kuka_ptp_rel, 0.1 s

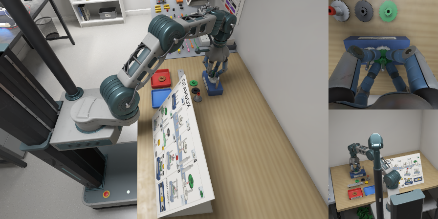R joints 10 -40 47 61 0 73 -16, 657 217 934, 0 0 -100, 70 71 0, 23, tips 0 -21 158, 20 0 158, 0 21 158, -21 0 158. Torso joints 580. Base. Camera 372 -467 1553, 1 61 -80, 99 -9 -5

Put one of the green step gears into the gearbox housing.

PTP_REL {A1 -0.02, A2 0.03, A3 0.05, A4 -0.01, A5 0.00, A6 -0.04, A7 0.00}
GRIP(7.7)
SET_thumb({thumb_x 0.0, thumb_y -4.5, thumb_z 1.4})
SET_index({index_x 5.5, index_y 0.0, index_z 2.0})
SET_middle({middle_x 0.0, middle_y 5.5, middle_z 2.0})
SET_ring({ring_x -5.5, ring_y 0.0, ring_z 2.0})
